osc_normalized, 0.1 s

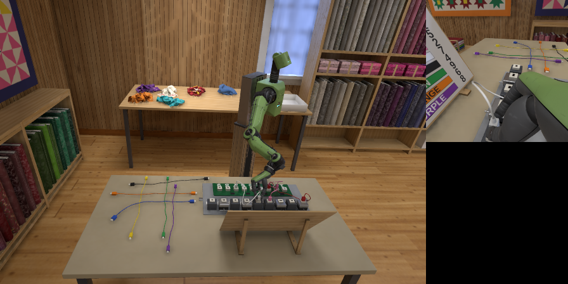R 419 -757 925, 36 -44 -82, -74 -68 4, 2, tips 16 34 124, 16 57 126, 7 45 63, -10 43 56. Base. Camera 845 -1763 1801, -53 71 -47, 78 62 6

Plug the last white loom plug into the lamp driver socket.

[0.000, 0.000, 0.000, 0.000, 0.000, 0.000, 0.99, 0.000, 0.000, 0.000, 0.000, 0.000, 0.000, 0.000, 0.000, 0.000, 0.000, 0.000, 0.000, 0.000, 0.000, 0.000]
